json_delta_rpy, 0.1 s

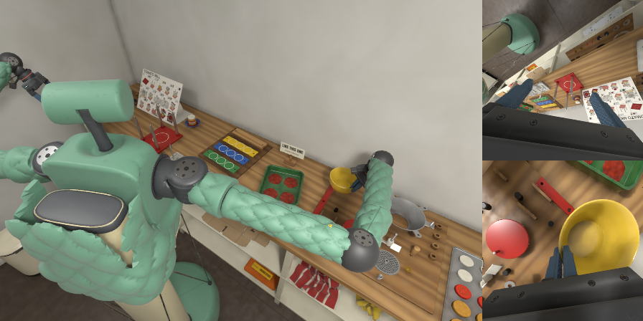R 392 -899 151, 4 25 -97, 87 46 16, 5. L 519 637 425, 12 -41 -91, 96 29 0, 110. Base. Camera -454 -516 1098, 70 13 -70, 17 -99 -1

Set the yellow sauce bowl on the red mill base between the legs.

{"right": {"position": {"x": 5.9, "y": 23.1, "z": 3.3}, "rotation": {"roll": 0.2, "pitch": 0.1, "yaw": 0.5}, "grip": 0.00}, "left": {"position": {"x": 0.3, "y": 0.2, "z": -0.3}}}
